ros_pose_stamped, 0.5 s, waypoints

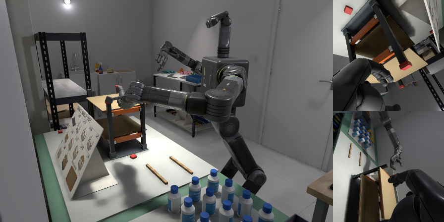R 302 -373 409, 46 30 -84, -6 95 30, 96, tips 15 -12 123, 23 106 124, 7 106 125, -10 40 66, -21 39 59. L 547 168 362, 35 -89 29, 1 31 95, 44, tips 15 -17 125, 24 -76 126, 7 -76 126, -9 -40 66, -22 -39 60. Base. Camera 463 1211 598, -12 -95 -30, -99 13 0
right_pose: {position: {x: 0.3025, y: -0.3731, z: 0.4090}, orientation: {x: 0.005, y: 0.958, z: 0.156, w: 0.240}}
right_gripper: {position: 0.0960}
right_thumb: {thumb_x: 0.0148, thumb_y: -0.0124, thumb_z: 0.1229}
right_index: {index_x: 0.0234, index_y: 0.1057, index_z: 0.1243}
right_middle: {middle_x: 0.0066, middle_y: 0.1061, middle_z: 0.1251}
right_ring: {ring_x: -0.0100, ring_y: 0.0402, ring_z: 0.0657}
right_little: {little_x: -0.0212, little_y: 0.0387, little_z: 0.0593}
left_pose: {position: {x: 0.5469, y: 0.1683, z: 0.3618}, orientation: {x: 0.580, y: 0.144, z: 0.100, w: 0.796}}
left_gripper: {position: 0.0437}
left_thumb: {thumb_x: 0.0148, thumb_y: -0.0173, thumb_z: 0.1248}
left_index: {index_x: 0.0239, index_y: -0.0760, index_z: 0.1259}
left_middle: {middle_x: 0.0066, middle_y: -0.0761, middle_z: 0.1257}
left_ring: {ring_x: -0.0094, ring_y: -0.0401, ring_z: 0.0657}
left_little: {little_x: -0.0216, little_y: -0.0393, little_z: 0.0598}
base: {forward: 0.0000, left: 0.0000, turn_left: 0.000}

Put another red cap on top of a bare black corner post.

right_pose: {position: {x: 0.3024, y: -0.3731, z: 0.4091}, orientation: {x: 0.005, y: 0.958, z: 0.156, w: 0.240}}
right_thumb: {thumb_x: 0.0156, thumb_y: -0.0124, thumb_z: 0.1228}
right_index: {index_x: 0.0233, index_y: 0.1058, index_z: 0.1244}
right_middle: {middle_x: 0.0066, middle_y: 0.1063, middle_z: 0.1251}
right_ring: {ring_x: -0.0101, ring_y: 0.0403, ring_z: 0.0659}
right_little: {little_x: -0.0210, little_y: 0.0386, little_z: 0.0591}
left_pose: {position: {x: 0.5242, y: 0.1771, z: 0.3293}, orientation: {x: 0.402, y: 0.402, z: 0.069, w: 0.820}}
left_gripper: {position: 0.0441}
left_thumb: {thumb_x: 0.0149, thumb_y: -0.0173, thumb_z: 0.1248}
left_index: {index_x: 0.0239, index_y: -0.0759, index_z: 0.1259}
left_ring: {ring_x: -0.0095, ring_y: -0.0400, ring_z: 0.0655}
left_little: {little_x: -0.0216, little_y: -0.0389, little_z: 0.0592}
base: {forward: 0.0001, left: 0.0000, turn_left: 0.000}
